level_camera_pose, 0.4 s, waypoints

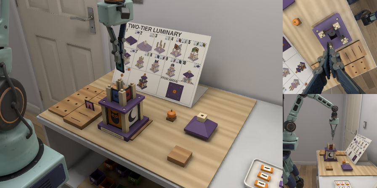R -85 366 835, 0 100 0, -76 0 -65, 1. Base. Camera 1447, -1 53 85, 100 3 0
R479591459500600500424500435001 B500500500

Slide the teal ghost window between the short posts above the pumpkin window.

R483593459500600500442500419000
